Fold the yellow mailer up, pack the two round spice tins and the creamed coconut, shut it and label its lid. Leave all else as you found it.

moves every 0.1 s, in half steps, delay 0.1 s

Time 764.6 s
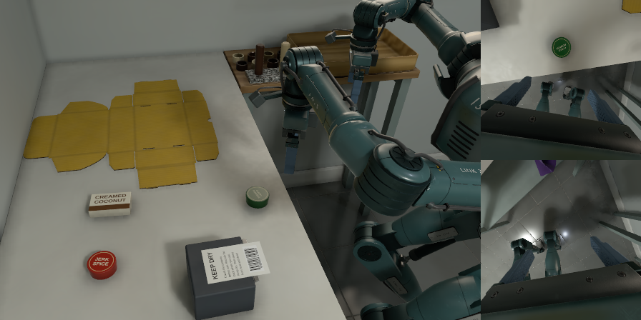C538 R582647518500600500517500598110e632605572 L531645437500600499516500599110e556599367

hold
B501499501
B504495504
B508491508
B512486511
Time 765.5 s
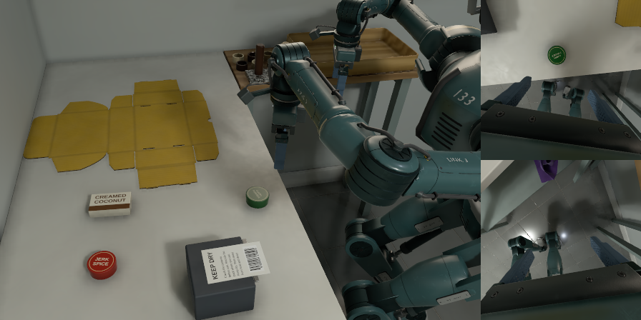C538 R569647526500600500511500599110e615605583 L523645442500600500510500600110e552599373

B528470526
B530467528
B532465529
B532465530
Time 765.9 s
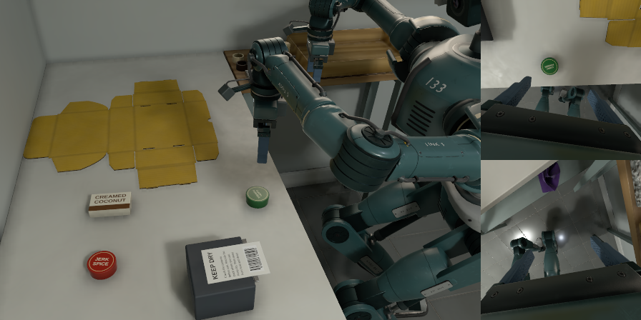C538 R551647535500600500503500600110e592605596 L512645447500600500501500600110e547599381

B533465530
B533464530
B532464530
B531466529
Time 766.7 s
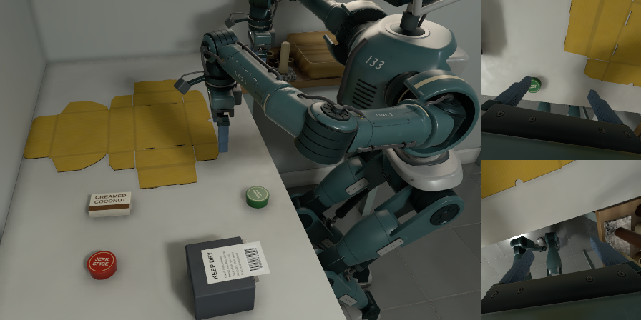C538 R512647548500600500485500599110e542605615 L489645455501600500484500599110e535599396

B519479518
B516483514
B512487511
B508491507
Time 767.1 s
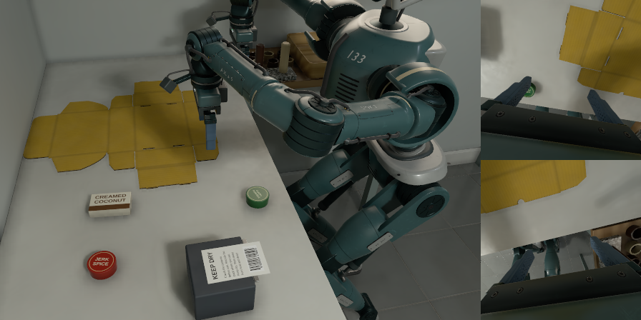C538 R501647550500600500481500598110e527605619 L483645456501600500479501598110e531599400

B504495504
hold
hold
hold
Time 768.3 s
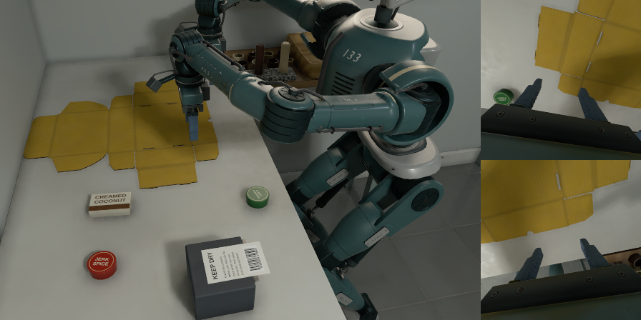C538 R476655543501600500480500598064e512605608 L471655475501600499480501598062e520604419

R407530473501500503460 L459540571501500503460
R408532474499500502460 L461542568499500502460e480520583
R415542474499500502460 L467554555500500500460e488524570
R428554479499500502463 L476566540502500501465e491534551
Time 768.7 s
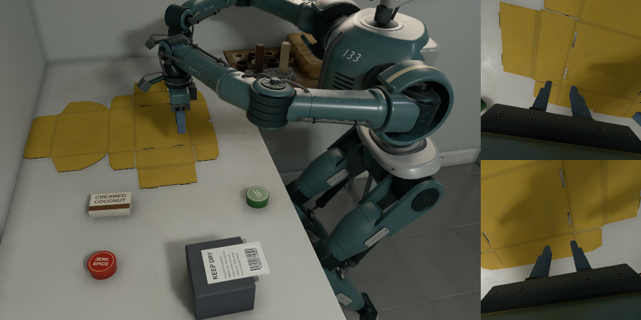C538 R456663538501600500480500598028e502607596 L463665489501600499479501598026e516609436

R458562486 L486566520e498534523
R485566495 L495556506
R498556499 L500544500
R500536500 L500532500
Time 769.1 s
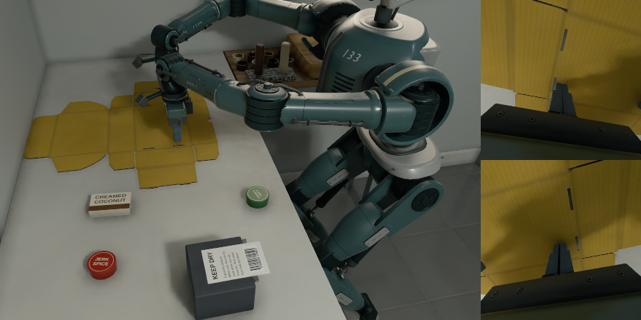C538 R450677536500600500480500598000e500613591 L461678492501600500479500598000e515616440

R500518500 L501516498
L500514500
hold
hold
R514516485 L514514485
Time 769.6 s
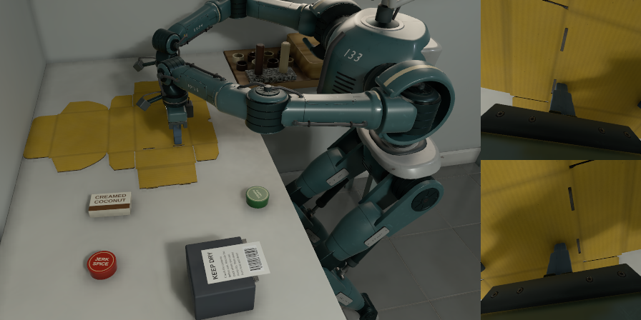C538 R450677536499600500480500598000e500613591 L461678492500600500479500598000e515617440

R531516468 L529512467
R541516457 L539512457
R541514457 L537512456
R540514459 L536512457
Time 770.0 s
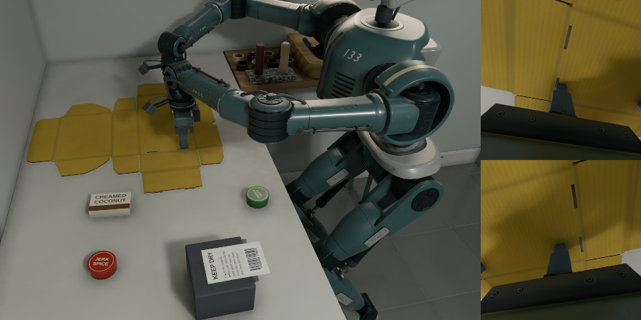C538 R456677529499600500480500598000e499613590 L468678485499600501480499598000e517616428

R540514459 L537512456
R542512458e495508491 L537510456e516492448
R541512460e493496483 L537510456
R540510459 L536510457
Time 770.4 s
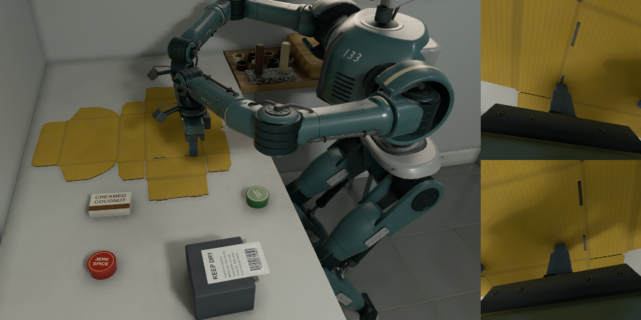C538 R464677521499600500480500598000e497612587 L475678477499600501480499598000e520614416

R537510460 L535510459498500499500
R525510476 L524510474
L511510487
hold
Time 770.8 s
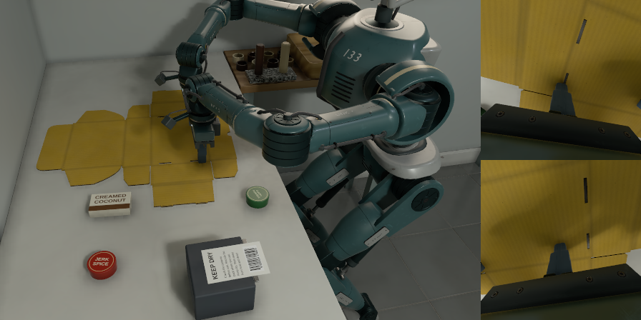C538 R468677516499600500480500598000e496611584 L479678472499600501480499598000e523614410

hold
R511510487 L513510486
R517510479 L524510478
R521510475 L530510475
R518510476 L529510476
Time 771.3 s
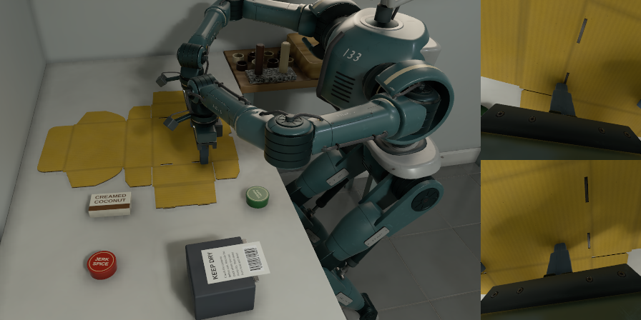C538 R470677513499600500480500598000e496611582 L482678470499600501480499598000e525614406

R512510484 L519510483
R505508494 L509508491
R504496497 L504494495
R496480503 L499478493
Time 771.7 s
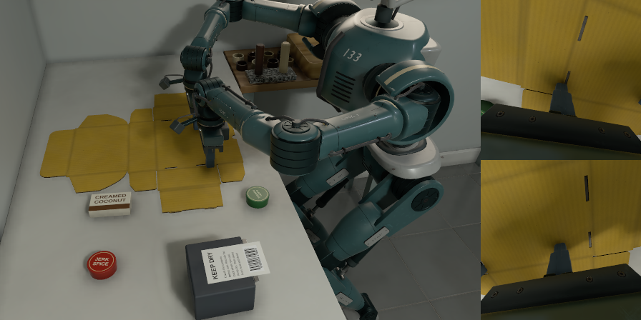C538 R472677511500600500480500598000e495611581 L485678467499600501479499598000e526614404

R470460521 L470458483
R440450542500502500500 L443448470500502500500
R426448551 L430444466
R426450553500502500500 L429446463500502500500e489472523
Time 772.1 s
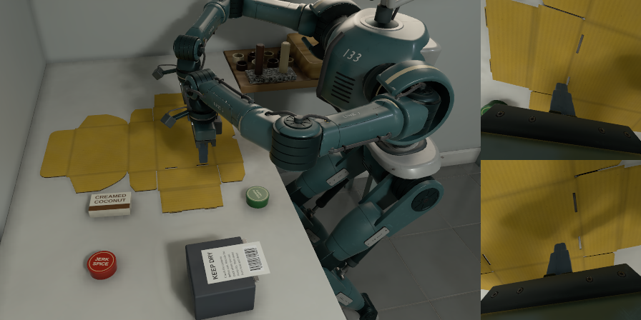C538 R464668517500600500481500598000e497608584 L477669462500600500480500598000e526610406

R426454553 L428454461
R422464551502502501500 L429472454500502500500
R421494548 L435504446
R420526546501500503500 L440536440499500502500
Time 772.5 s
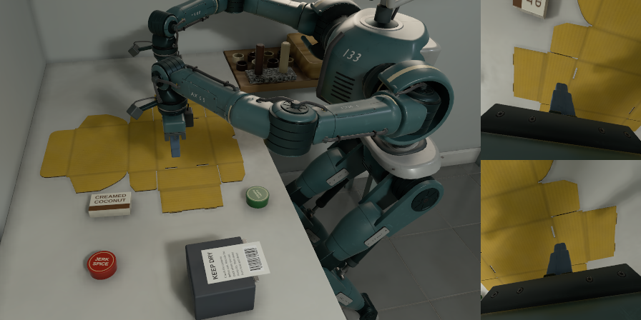C538 R447659528500600500482500598000e496606583 L461661453500600501482499598000e523608411

R421548544 L444552437
R425556539 L448556442
R437556534 L459554451499500502500
R453554524501500503500 L470548466498500504500
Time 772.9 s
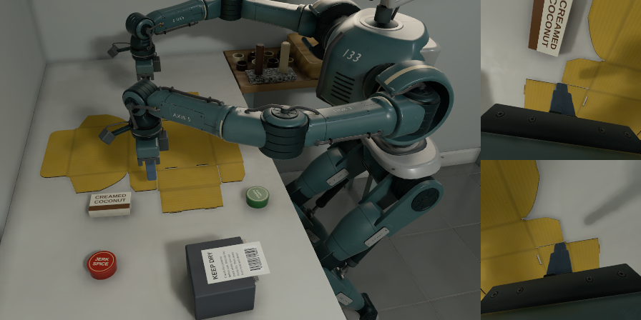C538 R431670538500600500482500598000e494613576 L450672440500600500482500598000e520615416

R472546511 L485540481
R490536502 L494532495
R498520499499500502500 L498518499
hold
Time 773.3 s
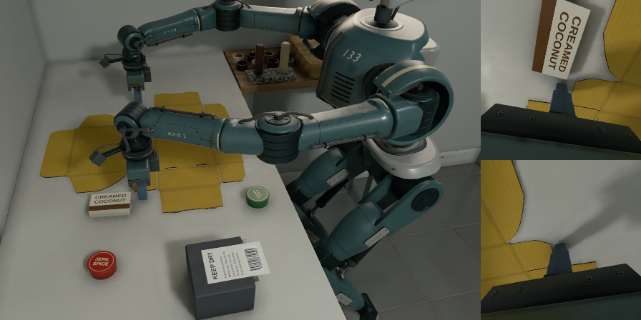C538 R426678540499600500482500598000e493616573 L447679437499600500482500598000e520618418

hold
R503506495 L497508510
R505506489 L495506520
R505506485500500500500 L491506527
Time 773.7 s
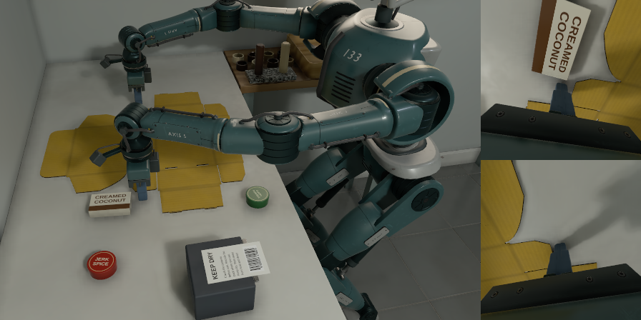C538 R426678540498600500482500598000e493616574 L446679437499600499481501598000e519618419

R505504485 L493504528502502501500
L495504520
R502504492 L498502514
L497488510e498488504
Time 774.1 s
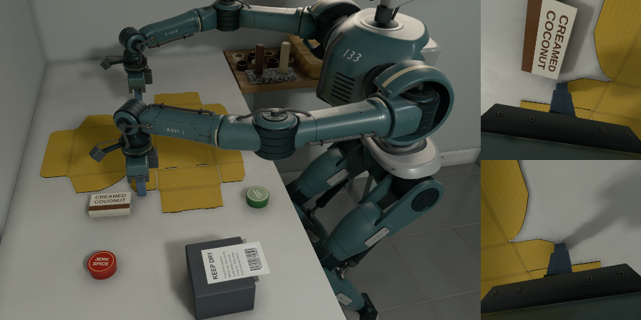C538 R426678538498600500482499598000e493616573 L445679440499600499482501598000e518618421

L498472513e499480502
L498464517e497478505
L499464521
L496466527
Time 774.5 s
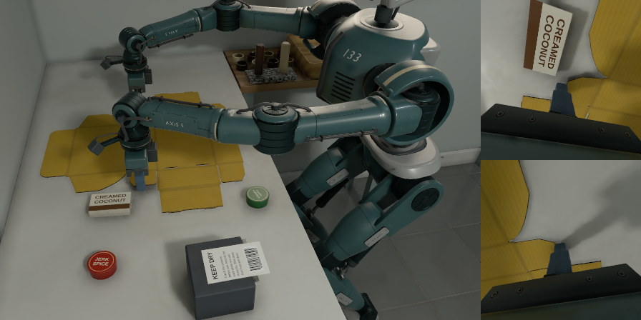C538 R426678538498600500482499598000e493616573 L445672442499600499482501598000e518614422

L496470531
L503474544
L509480555506502501500
R501504494497500501500 L504496571516502503500
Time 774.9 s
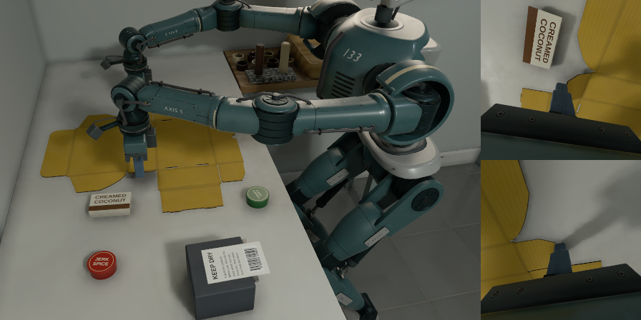C538 R426678539498600501482499598000e493616573 L445666447498600499481501598000e518611424

L494516577525502503500
L487522569527500504500
L487524563529500505500
L489534555527500504500
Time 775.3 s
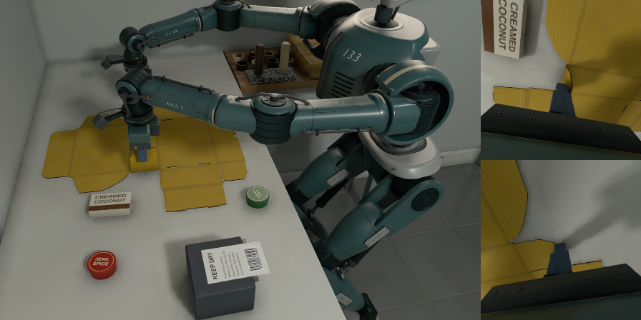C538 R426678539498600500482500598000e493616574 L444668462495599516482484597000e517616427

L490540548525500503500
L492540540519500502500
L494536530512500503500
R503504490 L497522516
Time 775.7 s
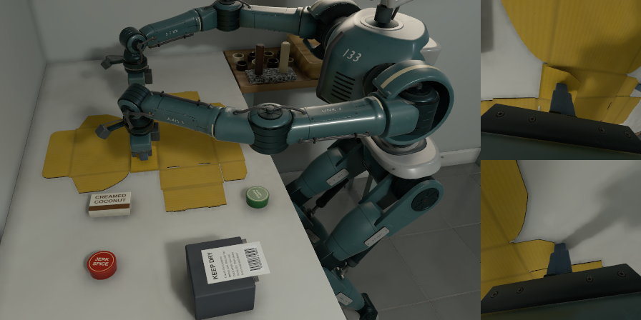C538 R426678539498600500482500598000e493616574 L442676471493595531483468593000e517622429

R502502486
R503488484 L500514509503502499500
R504470482
R504462478
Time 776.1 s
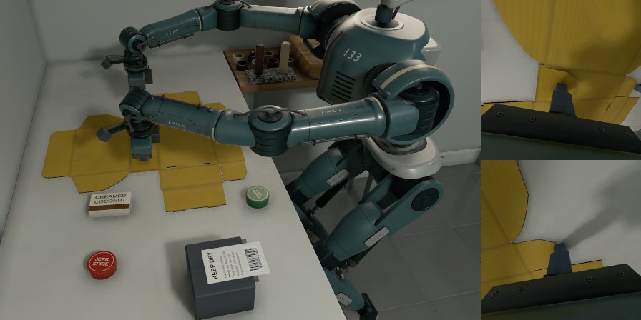C538 R427676538497600501483499598000e493615574 L442677472492594533483466593000e517622429

R505462471
R508466466
R513470460
R521482448493498497500
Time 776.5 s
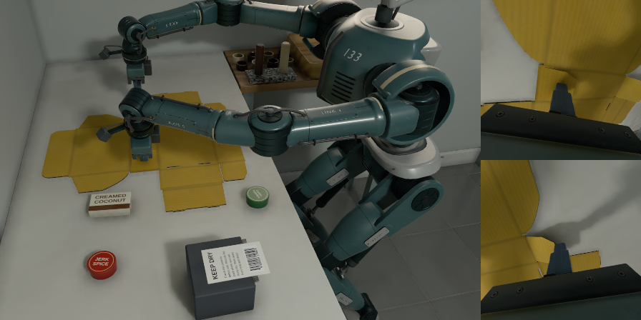C538 R427667535497600501483499599000e493611572 L442677472492594533483466593000e517622429

R530492434487498496500e498494495
R529512421479498492500e498504490
R515520427472500493500 Le500500500
R512528435468500493500
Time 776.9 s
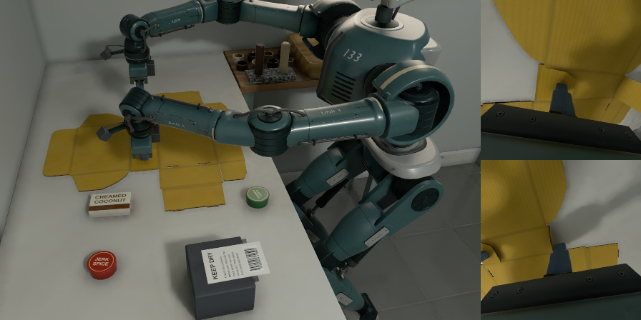C538 R432666521500599490482510598000e492611570 L442677472492594533484466592000e517622429

R510538443470500494500
R508544446474500494500
R506540450479500497500
R504524469487500498500
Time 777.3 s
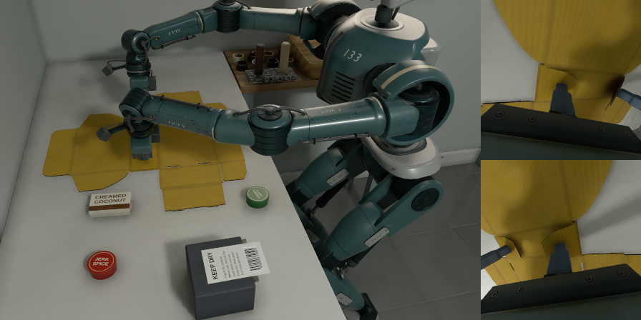C538 R434674509504595469483531594000e492619569 L442677472492594534484466592000e517622429

R501502494498500499500 L500508500497498501500
R497470510511500505500 L503476488487498500500
R494436530523502511500 L507436472473498500500
R495414542529502514500 L508408460467498504500
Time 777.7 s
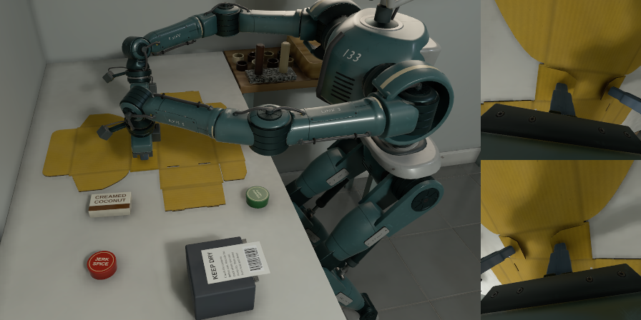C538 R434668509500597475483525595000e492614570 L442670470491597523483475595000e517617428

R501420545530502512500 L516412459468498502500
R527454555527502504500 L545448457476500495500e512450461
R557486570520500494500 L579482456484500488500
R573504575515500492500 L595504455487500485500
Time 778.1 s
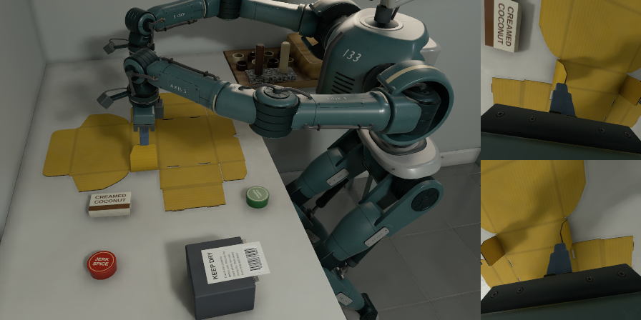C538 R438657520495600492483507598000e495605578 L449658462492600506482493598000e520606419

R576512572513500491500 L597512460491500487500
R578524564 L595524468495500491500
R579534556e540508577 L593534474e541506424
R579540552 L593540478
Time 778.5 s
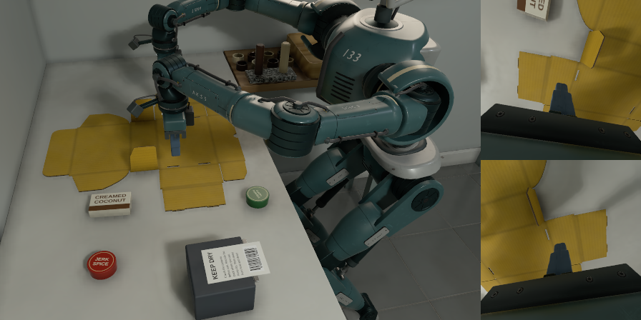C538 R457662536499600500483500598000e502606595 L473662453499600500482500598000e528607402

R578538549 L592542480
R579540552 L590542479
R576540550 L587540480
R564540542 L575540483
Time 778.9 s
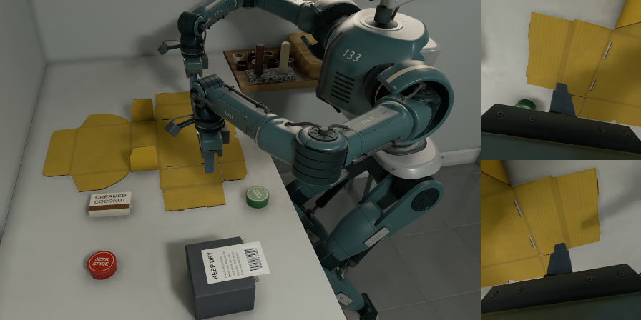C538 R472669546499600500483500598000e513610610 L490670449500600500482500598000e539611389

R550540531 L559542488e528508474
R528538516 L531538495e511510490
R509532504 L510532498498500499500
R500518500 L500520500
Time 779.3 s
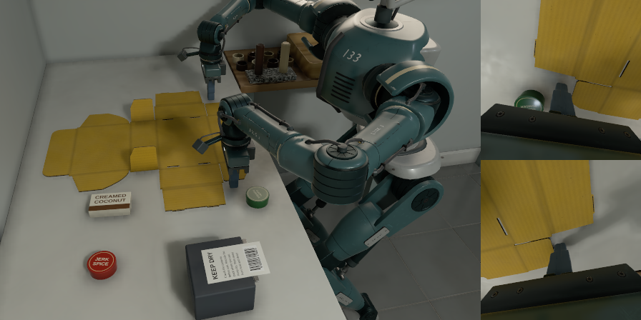C538 R481677551499600500483500598000e518613615 L501678447500600500482500598000e542613385

R500510500
hold
hold
R500510496 L501508512
R502508492501498498500 L502508523
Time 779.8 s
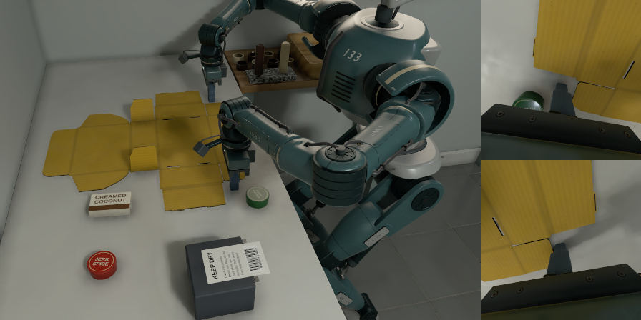C538 R481678551499600501483499599000e518613615 L501679447500600499482501598000e542613385

R503506488 L504506533
R505504485 L505504536
L502504523
L501502512
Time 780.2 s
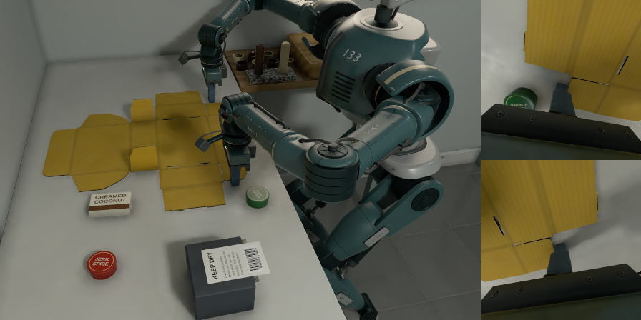C538 R481678550500600501482499598000e517613614 L501679452500600499482501598000e539613388

L500488509
L499474511
L496464513
L496464518
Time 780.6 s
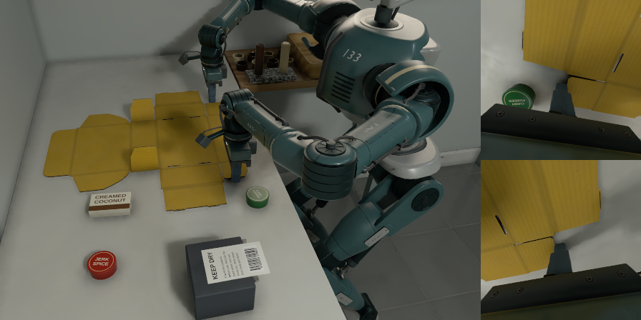C538 R481678550499600501482499598000e517613614 L502675453501600499482501598000e538611389

L495466524
L494468530
L491472542506500501500e483480521
L489478555508500502500e479484525
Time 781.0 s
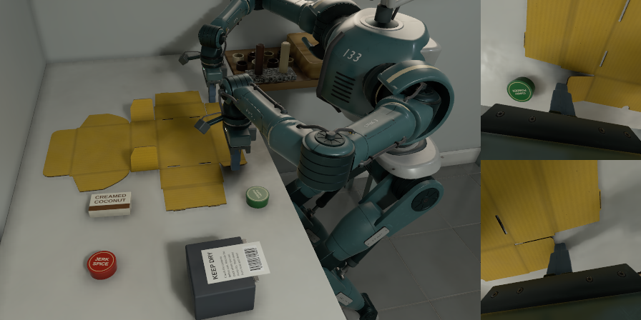C538 R481678550499600501482499598000e517613614 L501668456501600499481501598000e536607392

L488496567516502503500
R501504494 L486514571522502504500
L487516563529500505500
L487524558529500505500
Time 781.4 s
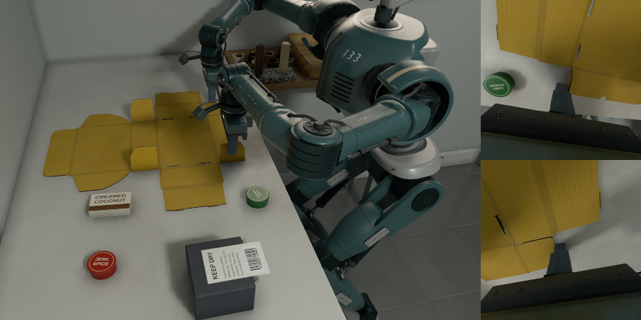C538 R481678550500600501482499598000e517613614 L498667470498599511482489598000e532611396

L488534552526500506500
L491540547524500505500
L492540539519500502500
L495534529513500502500
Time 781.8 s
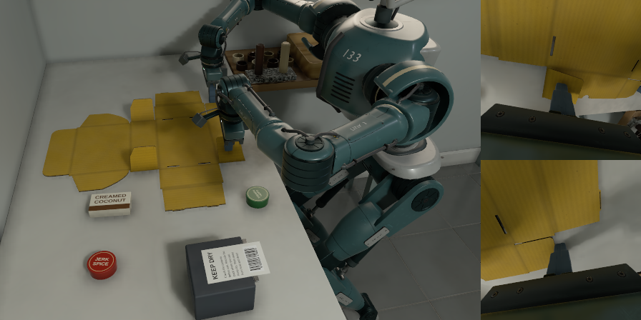C538 R481678550500600501482499598000e517613614 L496675481495595530482470594000e531619397

R502504492 L497522516
R502502487 L497516510504500502500
R502488486
R503472484
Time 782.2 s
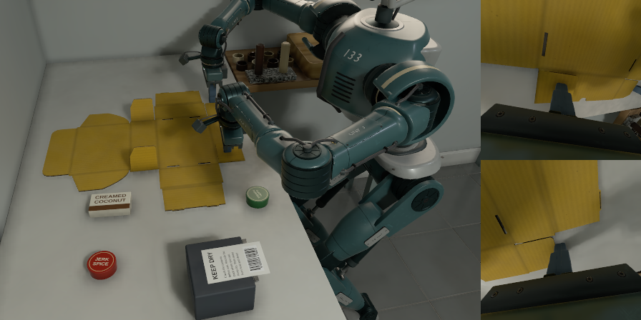C538 R481677550499600502482498598000e517613613 L496677483494594533482467593000e531620397

R503462479e495484496
R503462475e490480489
R504466469
R506472461
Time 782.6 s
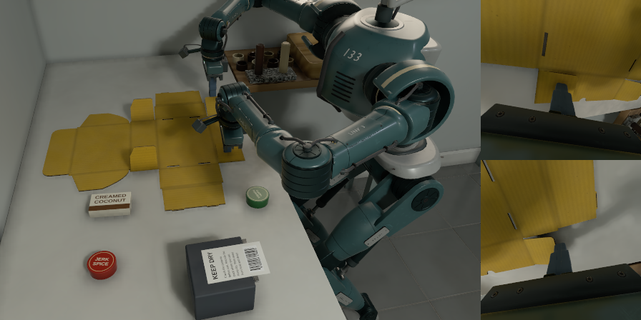C538 R482669547499600502482498598000e515609612 L496677483494594532482467593000e531620397

R509478444490498497500
R513490431484498497500
R516512421476498495500
R512514428471500495500
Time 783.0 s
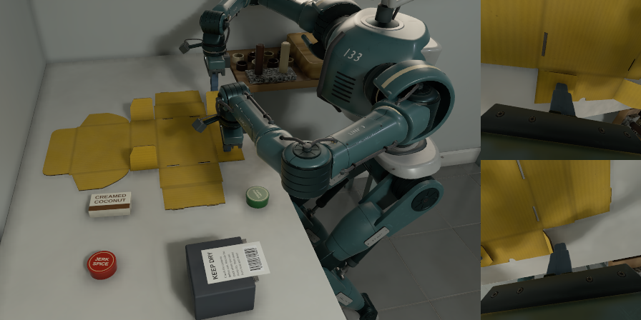C538 R484665536501600495482505598000e511609607 L495677484493594534483466592000e531621397

R511526436470500494500
R509540444470500492500e496524498
R509542449474500494500e496522498
R509536453478500496500e493522492
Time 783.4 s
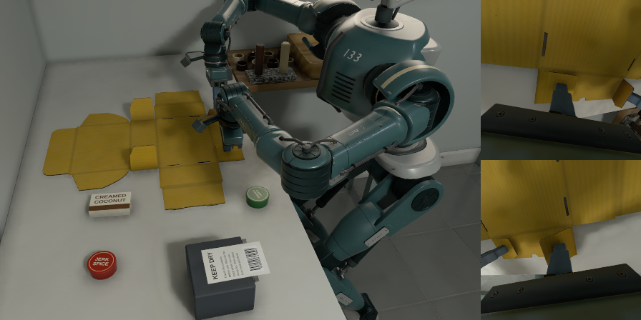C538 R487672522505596474483527595000e509614606 L495677484493594534483466592000e531621397

R505522471
R499502493 L500508500498500499500
R495472511510500507500 L504476487487500500500
R492436530524502514500 L508436470472498502500
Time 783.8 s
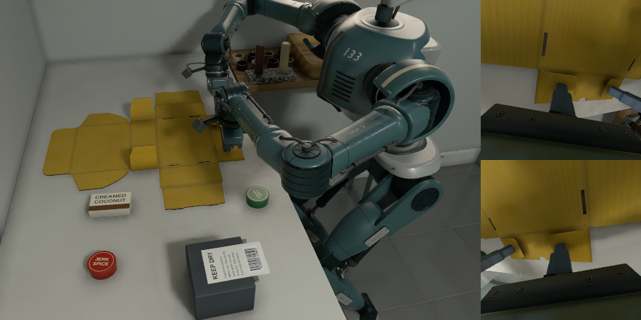C538 R487673519504595470482530594000e509614606 L496675483494595530482470594000e530618398

R492416539530502517500 L508410461466498506500e495418511
R492420539528502516500 L508412464469498505500e498420513
R495452524517502510500 L504446478480498504500
R498484508 L502482492
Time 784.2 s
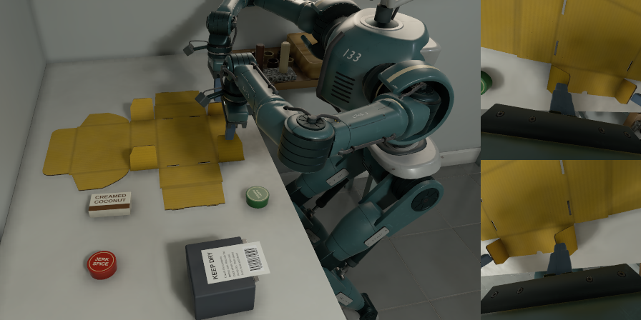C538 R486657525494599487482512598000e509605604 L497658476490599510482488598000e530604400

L500500500498500499500
hold
hold
hold
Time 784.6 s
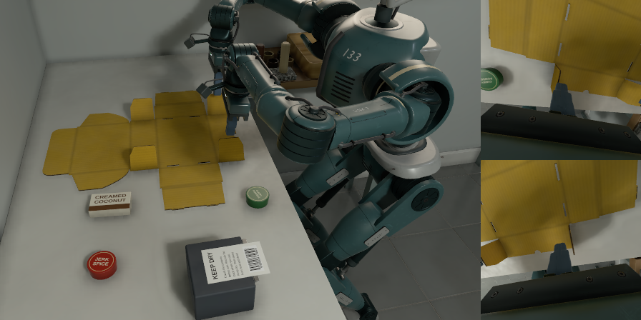C538 R486657526493599488482511598000e509605604 L497658476490599508482490598000e529603401

hold
R517500510505500498500 L471502515497500496540
R535498519509500495500 L444504528494500490540
R540498524510500494500 L434506535490502489540
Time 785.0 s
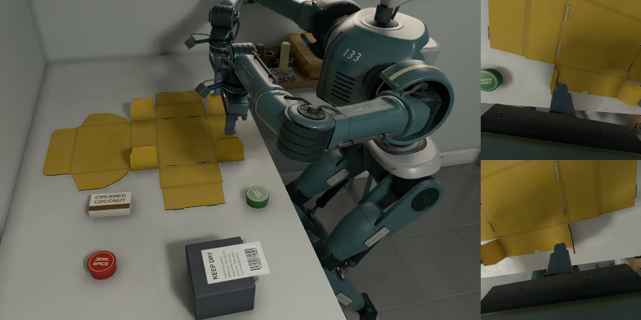C538 R489657527494599490482508598000e510605605 L493658478492599507481492598003e526604407

R540498524512500494500 L434506535491502491540
R538504523512500494500e507488503 L436516531493500492540
R533514518510500494500e505494504 L440530527495500493540
R523524513 L448546521497500496540
